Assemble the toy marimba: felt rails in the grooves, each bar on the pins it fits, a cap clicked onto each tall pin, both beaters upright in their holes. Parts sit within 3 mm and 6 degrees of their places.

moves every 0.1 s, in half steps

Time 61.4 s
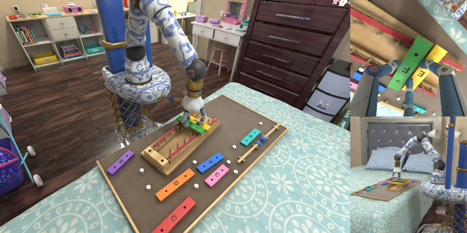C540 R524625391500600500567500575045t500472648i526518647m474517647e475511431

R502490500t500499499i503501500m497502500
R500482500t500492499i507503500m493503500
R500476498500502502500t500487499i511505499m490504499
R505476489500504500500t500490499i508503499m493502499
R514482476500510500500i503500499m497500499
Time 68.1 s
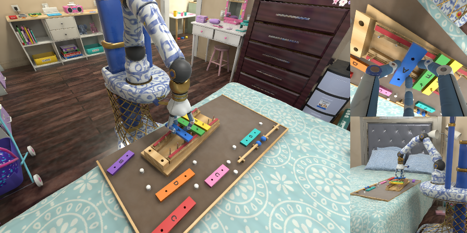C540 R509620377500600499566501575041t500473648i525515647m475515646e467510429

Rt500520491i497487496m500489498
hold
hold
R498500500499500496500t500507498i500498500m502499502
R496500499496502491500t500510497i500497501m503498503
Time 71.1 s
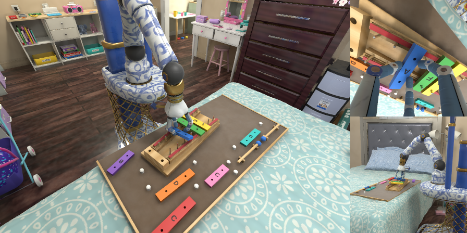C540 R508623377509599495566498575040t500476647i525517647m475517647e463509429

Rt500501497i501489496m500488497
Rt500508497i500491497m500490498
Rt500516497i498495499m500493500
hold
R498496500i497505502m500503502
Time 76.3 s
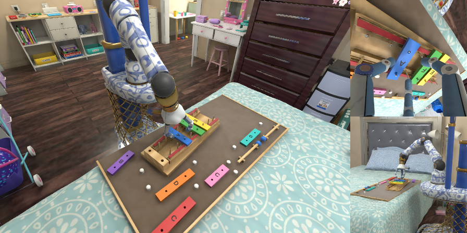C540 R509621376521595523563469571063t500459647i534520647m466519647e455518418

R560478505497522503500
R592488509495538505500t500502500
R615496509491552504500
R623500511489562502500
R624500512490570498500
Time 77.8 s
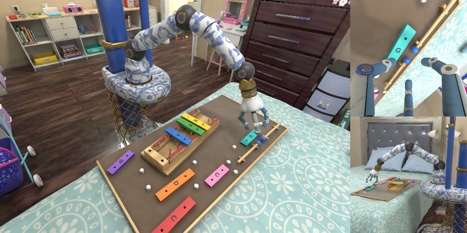C540 R595624382535587465563451441062t500461646i534520647m466520647e516531448

R524546501496518491500
R505528497497508495500
R500510498
hold
hold
Rt500510500i491495500m509495500
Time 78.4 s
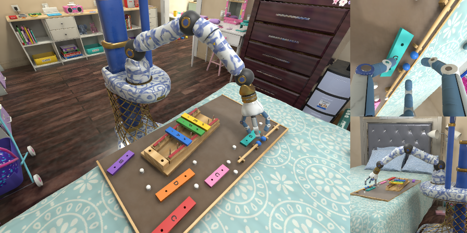C540 R598630382536585460556447436062t500461646i534520647m466520647e520536451

Rt500509504i493496502m507496503
Rt500518498i493495502m507496503
Rt500527489i491495501m508495501
Rt500528486i489494499m511494498
Rt500525483i488493498m512493497
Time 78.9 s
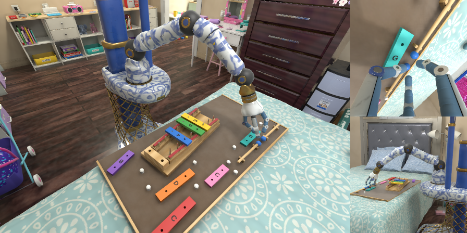C540 R598630382536585460556447437030t500487642i524514649m476514649e520536451

Rt500520485m509495498
Rt500517487
Rt500514488
Rt500513489
Rt500512484
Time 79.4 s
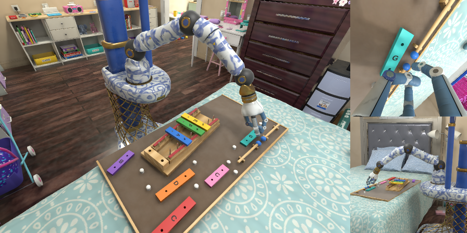C540 R598630382536585460556447437017t500517620i514508647m486508647e520536451

Rt500509487
R500502500t500505492
R502512500t500501495
R503522503t500500496
R503528503t500500496
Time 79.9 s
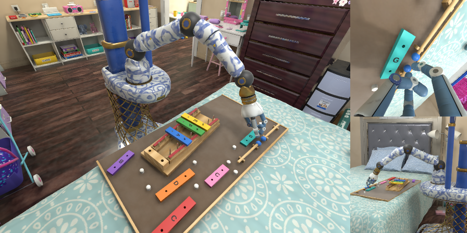C540 R599633382535585460556447437023t500527604i514508647m486508647e521538450

R503530503498498500500t500500496
R502530502t500500497
R502528500t500500498
R500524500
R498520502
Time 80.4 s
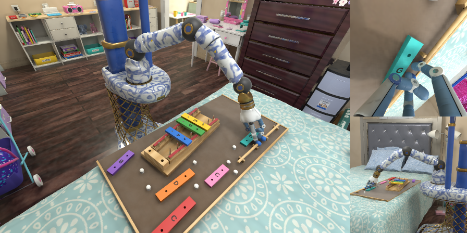C540 R599640383536584460557446437023t500528599i514508647m486508647e523543450

R492510510t500500501
R483502519
R478500524t500500502
R476500525t500501502
R475500527
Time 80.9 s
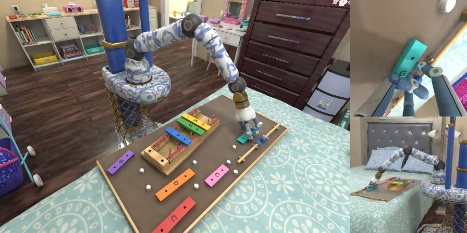C540 R596642387536584460557446438024t500528601i513508647m486508647e522539453

R475500527i500499499
R478500524i500498499
R481498520
R492490510
R500480498i500500501
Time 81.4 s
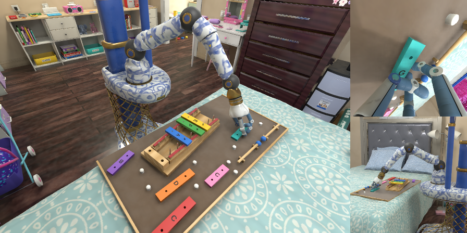C540 R590641393536584460557446438024t500529602i513507646m486508647e521534457

R503468495
R500462498i500501500
R500462500
R500472500
R500482500
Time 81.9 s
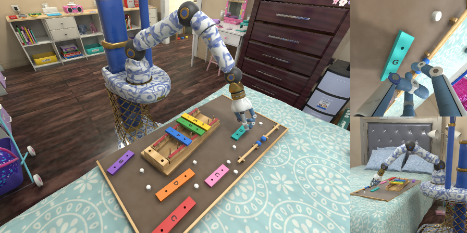C540 R591632392536584460557446437024t500529602i513507646m486508647e518529458

R500494500
hold
hold
R495500503505500503500t500487524i499500501m502499500
R491502504512500511500t500457542i504502500m497502500
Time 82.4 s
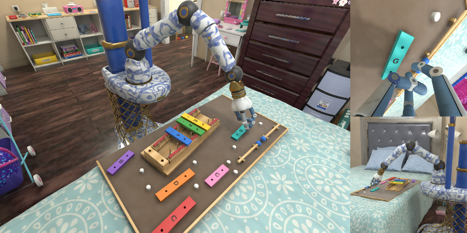C540 R590632393534586462558449436020t500523615i513508647m487508647e518529457

R494502501525498524500t500448539i508505500m492505500
R498504500536496533500t500454521i513508500m486508500
R499506496541494538500t500471506i516509500m484509500
R501506496541494538500t500481501i515508500m485508500
R501508496534496530500
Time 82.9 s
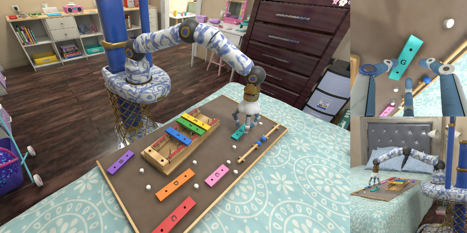C540 R589634393507599492569490429056t500464646i531518647m469518647e520543443

R500508498524498520500t500494500i505503500
R500506500
R498504500
R498500500502500500500
hold
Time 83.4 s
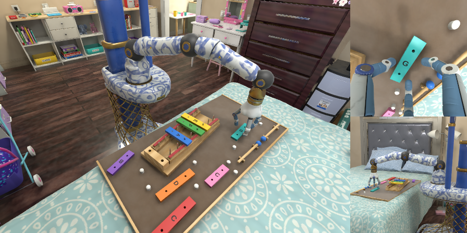C540 R588635393501600500570500429063t500460646i534519647m465520647e522555438

hold
R500512502498498500500
R499522504
R499528504
R500526500
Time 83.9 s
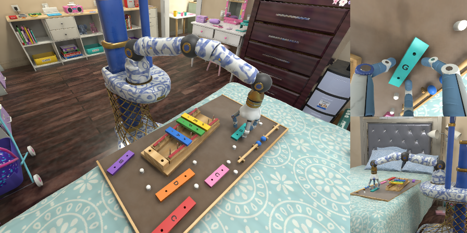C540 R588639394500600499571499429063t500460646i534520647m465520647e522556438

R500516500
R500506500
hold
hold
Rt500515500i494497500m505497500
Rm511494500
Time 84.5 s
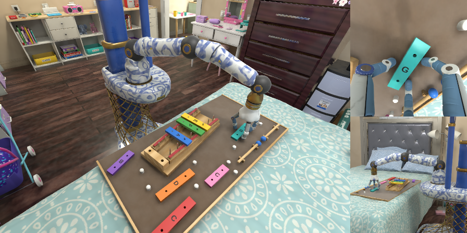C540 R588641394501600499571499429060t500463647i533519647m466519647e522558438

Rm511494500
Rt500506500i497498500m511494499
Rt500508499i496496500m510494498
Rt500510498i495495499m508493497
Rt500512497i494494499m503493497
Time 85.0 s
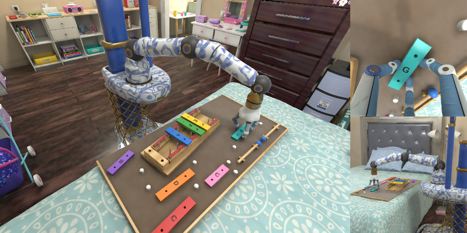C540 R588641394500600499571499429043t500473648i529517647m477516647e522557438

Rt500514495i494493498m498493497
Rt500515494i494492497m493493497
Rt500516493i495491497m490492498
hold
hold
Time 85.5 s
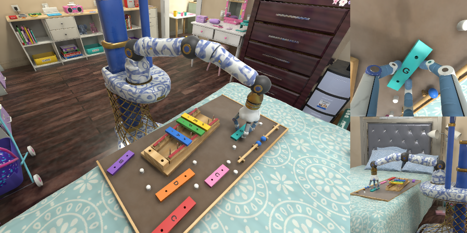C540 R588641394501600500571499429044t500475647i525519646m470516645e522558438

R498480500498502500500t500501499i505495500m504500503
R494460499500506500500i507492500m509500502
R480432498500522500500t500503498i508490500m509501502
R462418494500536500500t500506498i506490500m508498501
R435420489500550500500t500509497i501493500m504494500
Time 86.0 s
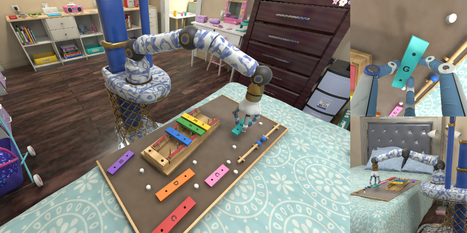C540 R586631393501600499563499422046t500472647i532513647m476520648e519545440

R411438486502558500500t500512496i495498499m498490498
R399458483502562500500
R397474483502562502500e461430520
R399488483502562502500t500504500i494504499m494496498
R401496484502562502500t500506499i492504498m492495497
